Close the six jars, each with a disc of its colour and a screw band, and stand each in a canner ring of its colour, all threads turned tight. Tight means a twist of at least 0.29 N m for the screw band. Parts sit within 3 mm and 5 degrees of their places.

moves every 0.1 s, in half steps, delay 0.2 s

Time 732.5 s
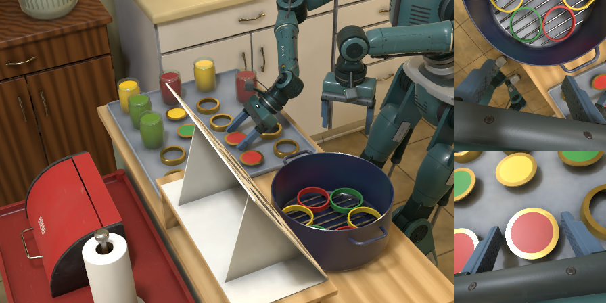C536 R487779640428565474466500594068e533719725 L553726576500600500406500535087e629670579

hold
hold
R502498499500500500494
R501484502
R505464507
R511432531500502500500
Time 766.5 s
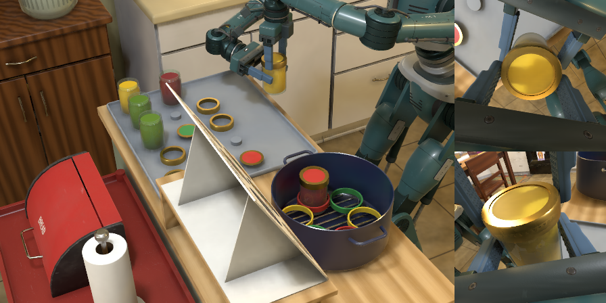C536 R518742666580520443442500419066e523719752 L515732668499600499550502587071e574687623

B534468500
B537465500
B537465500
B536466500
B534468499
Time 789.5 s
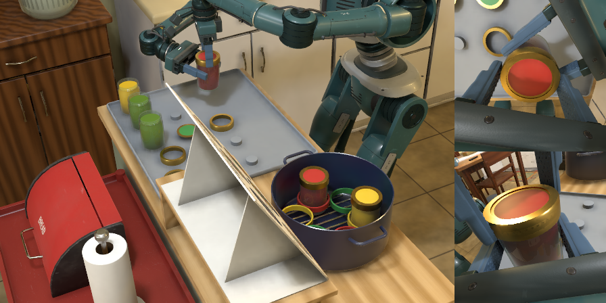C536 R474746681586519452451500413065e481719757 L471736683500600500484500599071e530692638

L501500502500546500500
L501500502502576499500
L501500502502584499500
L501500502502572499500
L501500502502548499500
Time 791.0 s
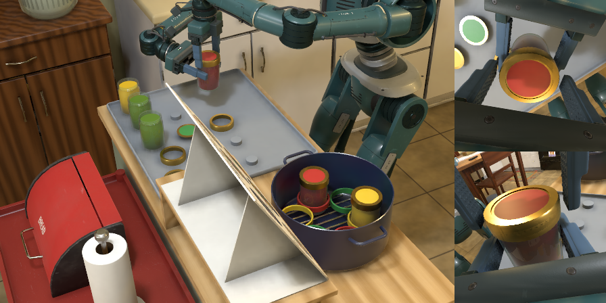C536 R474746681586519452451500413065e481719757 L471736683500600500551500586082e530692638

L500500500500442500500
L500498500501424502500e501508497
L500498500501430502500
L502500499500450500476
L502502499500476500500
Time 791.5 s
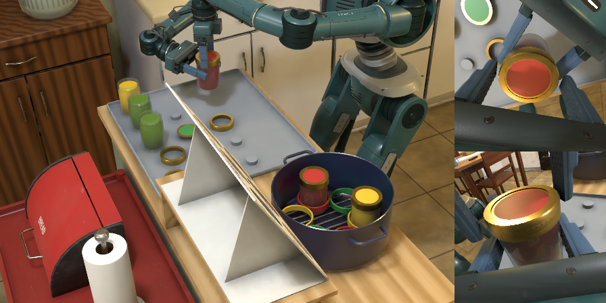C536 R474746681586519452451500413065e481719757 L471736683500600500503500600082e530693638

L500500500500492500500
hold
hold
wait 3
L501500502500502500500
L501500502500516500500
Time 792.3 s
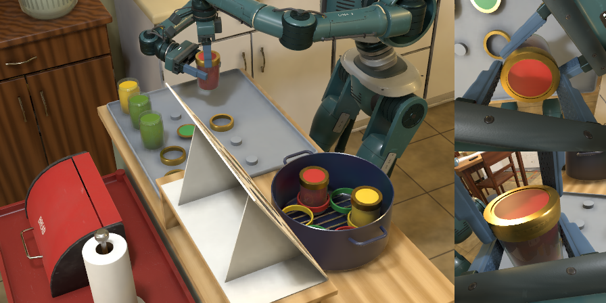C536 R474746681586519452451500413065e481719757 L471736683500600500492500600070e530693638

L501500502500534500500
L501500502500560500500
L501500502500580500500
L501500502499576498500
L501500502499554498500
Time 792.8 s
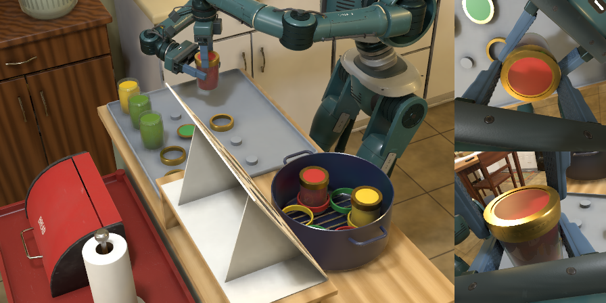C536 R474746681584519450449500414065e481719758 L471736683500600500528500596072e530693638

L501500502499530498500
hold
hold
hold
R503500501500496500523 L501500502500500500500
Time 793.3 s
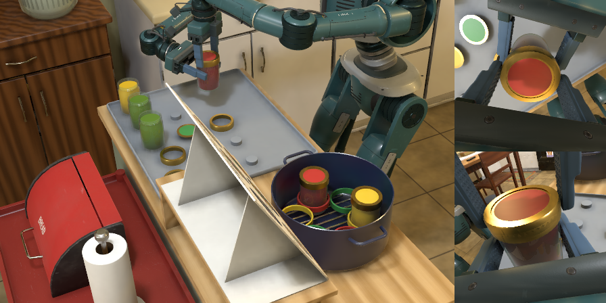C536 R474746681585519451450500414065e481719758 L471736683500600500550500587071e530693638

L501498502500498500500
hold
L501494497501496502500
R493500505 L507488495501486502500
R486500507500502500500 L517478486500472500500
R475500505500510500500 L537462465500448500500
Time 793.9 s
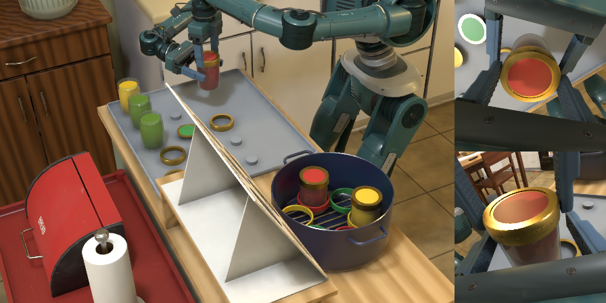C536 R474746681586519452451500413088e482719756 L471736683500600500548500588071e530693637

R469500497500520500500 L554448441500428500500
R473500475500536500500 L567442410501414502500e558458407
R483500454500552500500 L571452391501408502500e574460399
R491500441499562498500 L571468377500406500500e584478399
R496498435499566498492 L568484373502408499500e588494408
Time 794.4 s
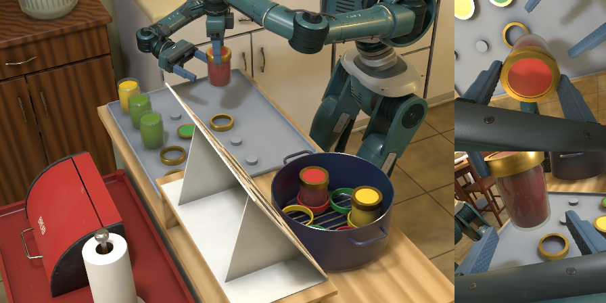C536 R468746678575519437435500424088e481721765 L483726668499600500492500600071e542686618

R499502435499568498500e507508570 L564494371502408499500
R499502435500568500500e506502552 L564496371502408499500
R499500438500568500500 L564496371500408500500
R498500441500566500500 L566498373500408500500
R498500443499566498500 L566498373500408500500
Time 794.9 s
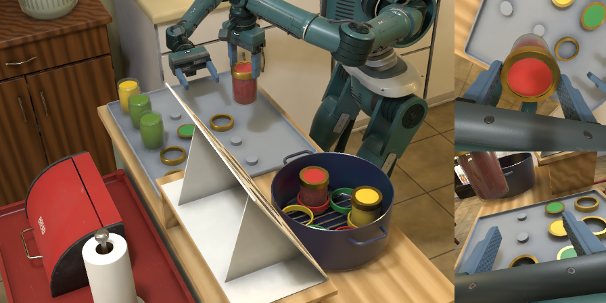C536 R467746661526520406404500473080e482722781 L500723635500600500420500560071e566686597

R498498443497566499500 L564498371500408500500
R497500446498566501500e483446422 L564496374500410500500
R495500450501568502500e492462399 L564496371500408500500
R496504452506570498500e503478384 L564498371500408500500
R500506454511568495500 L566500373500408500500
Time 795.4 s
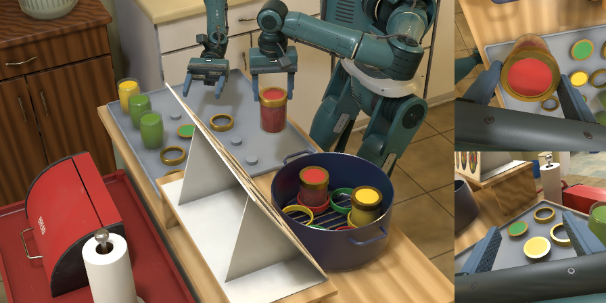C536 R466745646469518407405501531080e479713766 L516723601500600500402500481071e590689588

R501508456525568483500 L564498374499410498500
R503512459536566468500 L564496374499410498500
R510526464538556457500 L564496374498410501500
R514546471534546455500 L566498373498408501500
R512570482522530465500 L563498377500410500500e507492503
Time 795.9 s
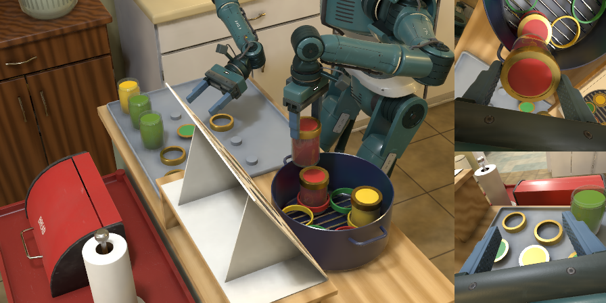C536 R465748634428543445439501580080e487708732 L533723567501600500449501414071e602691587

R509586492511514480500 L561496381499410498500
R502576499503504493500 L550494400497418499500
R500550500 L537496424497430499500
R498524501 L522496451497454499500
R500508500 L510496476498478501500
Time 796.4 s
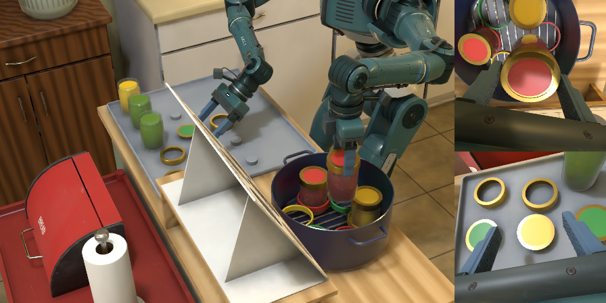C536 R467766630431564466455500589080e495716722 L548723537500600501525501403071e599689587

L500496493498494501500
hold
hold
hold
hold
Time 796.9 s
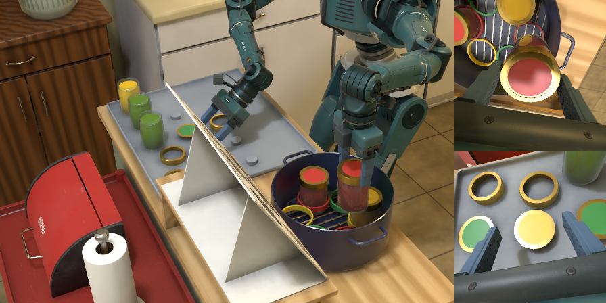C536 R467768630432564466455500589080e495716722 L550723532500600500541500409071e598689587

hold
R496508498 L499506503
R489520495 L499520503
R484536491 L499540503
R480546489 L499556503
R484542491 L501566502
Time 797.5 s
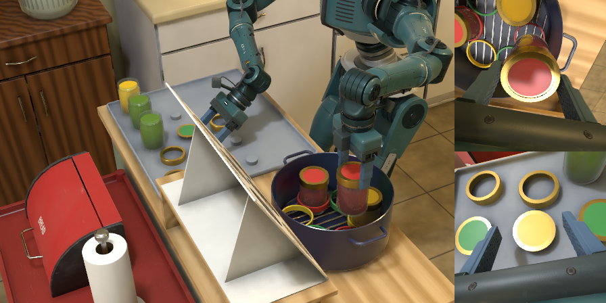C536 R465772629431564466455500589080e497718721 L550728533500600500540500408071e599691587

R492528496500500500479 L501568502
R497512499 L501566502
L503564501
L500554500
L500546500
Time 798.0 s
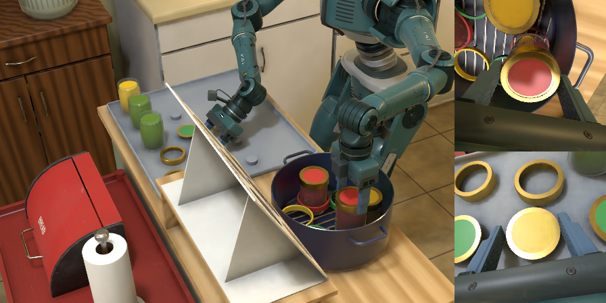C536 R463779628431564466455500589064e500722719 L550746533500600500540500409071e603697586

L500536500
R501496502500500500493 L502528499
R499484503500500500504 L502518499
R497464507 L500510500
R484434526
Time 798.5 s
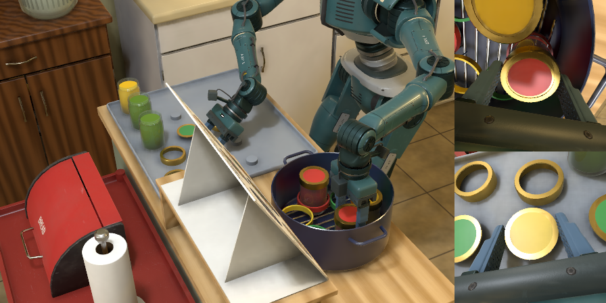C536 R463778629431564466455500589064e499721719 L550756533500600500541500409071e603700586

R467410551499498498500 L498504501500500500510
R446404583501496497500e426436594 L498504501500500500507
R430410606502496499500 L500500500
R424440615502496499500
R422468616500496500500 L500496500
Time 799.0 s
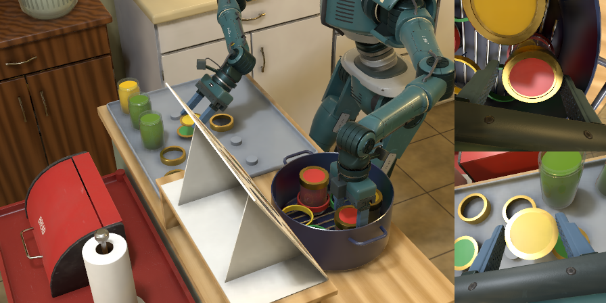C536 R453756645432564464453500588064e484708738 L550757533499600500541500409078e603701586

R420490617500496500500 L500482500
R420496617502496499500 L500464500
R420500620501496497500 L501438502
R424502615499494498500 L501420502
R432502602 L500426500
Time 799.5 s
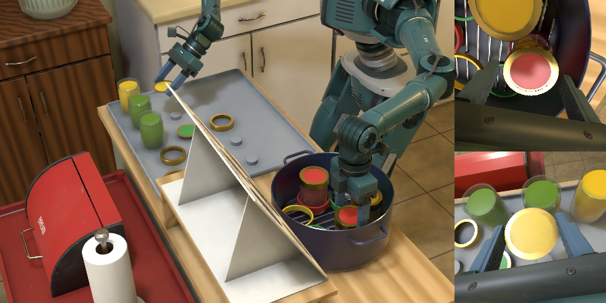C536 R432752675434565461449500586064e478705770 L550750533499600500541500409078e603699586

R446502581500496500500 L500450500
R466500550 L500476500
R484500523
hold
R498500501
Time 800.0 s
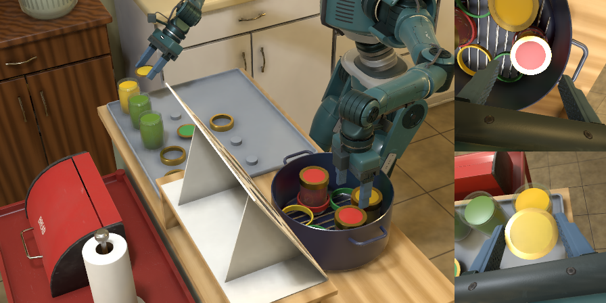C536 R421752694435564459447500585064e480704786 L550738533499600500540500409078e602695586

hold
hold
R487500492 L490494517500494500500e508492502
R470500482 L477488537500484500500
R451500471 L458478570500472500500
R441502463 L444476599500462500509
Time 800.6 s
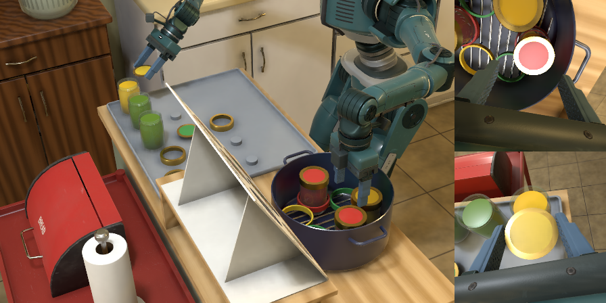C536 R418752692435564459447500585064e480704783 L548737536499600500545500411078e603694586

R451506471 L435480617500456500500
R471512483e496500466 L431490622501452502500
R488512493 L429498626501452502500
R496508498 L427506627501452502500
R498514501 L431520625503452501500e452496501
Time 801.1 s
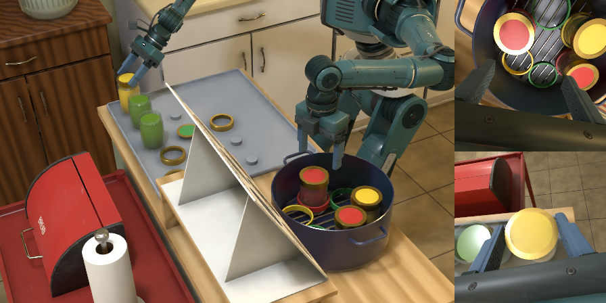C536 R408754686435564459447500585064e478704773 L532733566500600499576500435087e603694586

R500516500 L429530626503452501500e449496503
R500514500 L429540626503452501500
R500508500500500500518 L429548626501452502500
L429550626501452502500
L429550626501450502500
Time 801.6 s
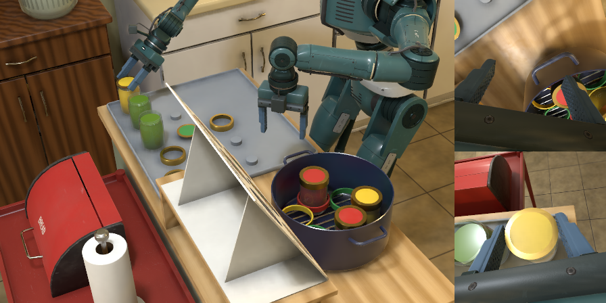C536 R407757686435564459447500585064e478706773 L514741599500600499596500473087e588694588

L431550625501450502500
R500500500 L431550625501452502500e402512541
R500502500498500504500e499500498 L429548623501452502500e400512552
R497508499494500509500e502514506 L431548622501452502500e398516560
R497516499490500517500 L432550627503452501500
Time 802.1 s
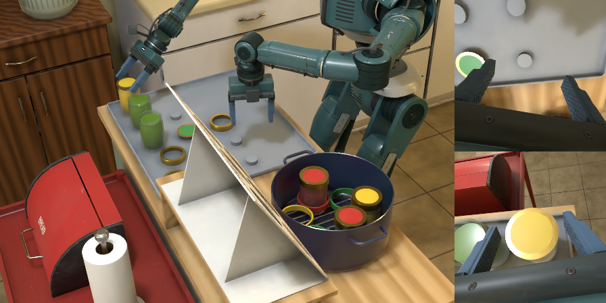C536 R407757686434564459447500585082e478706773 L497754632500600499599500516087e563698597

R496524498484500523500 L434550623500452500500
R497522495480500528500 L440540607501458502500
R497524495480500531500 L454532582501468502500
R497522495480500531500 L471520546501480502500
R497522495482498530500 L486508519
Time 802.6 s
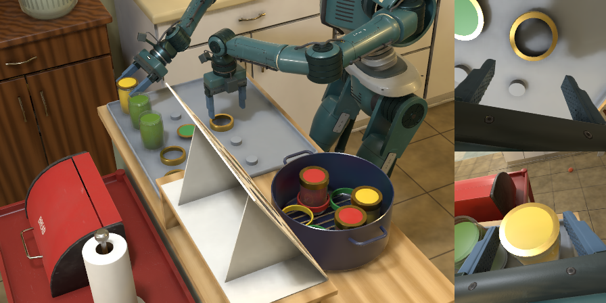C536 R407763686423543452447500585082e481719776 L481766661501600500585499552087e541704617

R498518497484498526500 L495502503
R499516498486500522473
R499510498491500516500
R500506500496500508500
hold
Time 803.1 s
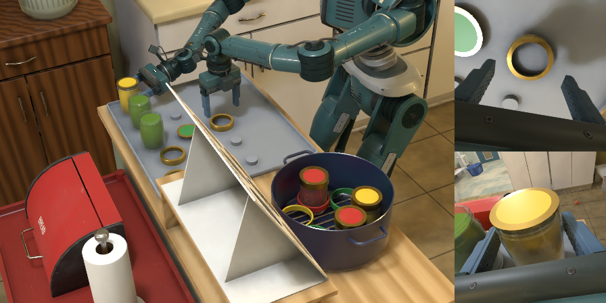C536 R406768685417521448447500585070e487735776 L479767664500600500583499555087e540705619

hold
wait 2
L498510501
L498522504
L498542504
L497554502
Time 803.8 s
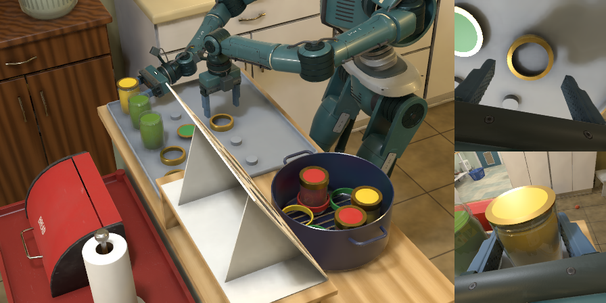C536 R406768685417520448447500585066e487735776 L479768664500600501583500555087e539706620

L497548502
L498534501498500501471
R500496500 L500516500
R500490500
R500472500
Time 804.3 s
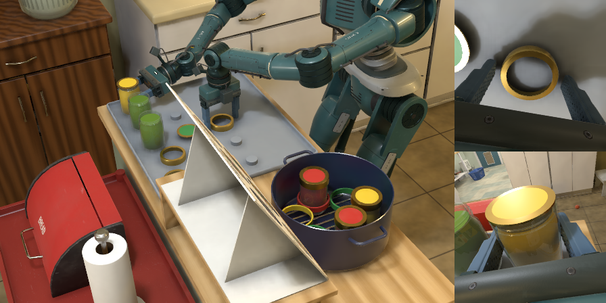C536 R406768685417520448447500585066e487735776 L479779665500600500583500555077e539711622

R500448500 L500500500
R501428502
R506420501501502502500 L500496500
R529426500501504502500 L500480500
R558438497500508500500 L502456499
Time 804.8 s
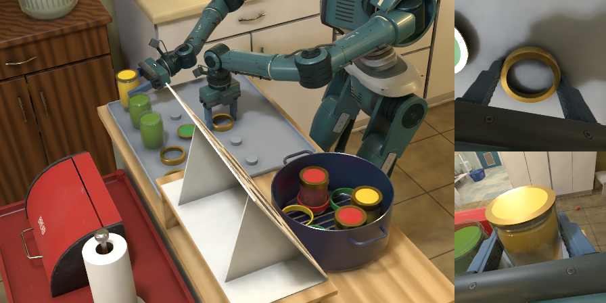C536 R406757685417519448447500585066e484728779 L479779665500600500583500555071e539711622

R593464497500512500500 L506418491
R618482495500516500500 L509384482
R632496494500520500500 L517364462
R632498494498520501500 L525362449
R635502492498520501500 L526362446502498499500
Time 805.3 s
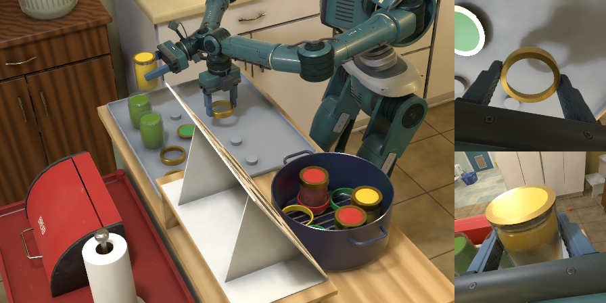C536 R427746684412520457456500590066e485728781 L480760662499600500584501555071e542700616

R634500493499518503500 L522372461
R622500494501518502500e512536436 L505406507
R603500495500516500500 L482442556
R565500496498510501500 L465474597
R535500498498506501500 L457490617
